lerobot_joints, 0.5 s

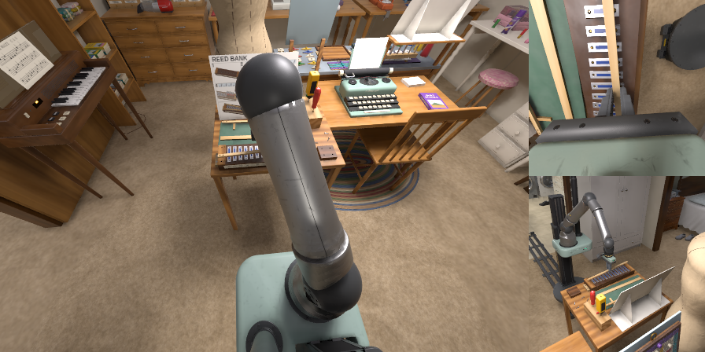R joints -30 36 -25 102 21 43 80, 563 97 840, 6 1 -100, -100 -7 -6, 12. Torso joints 451. Camera 3 143 1452, 57 -6 -82, -10 -100 0
{"j1.pos": -29.5, "j2.pos": 36.3, "j3.pos": -25.2, "j4.pos": 102.3, "j5.pos": 21.4, "j6.pos": 42.8, "j7.pos": 79.8, "grip.pos": 11, "t1.pos": 451.4}

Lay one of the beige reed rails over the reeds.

{"j1.pos": -29.7, "j2.pos": 36.5, "j3.pos": -25.1, "j4.pos": 103.1, "j5.pos": 21.2, "j6.pos": 42.9, "j7.pos": 79.6, "grip.pos": 0, "t1.pos": 451.4}
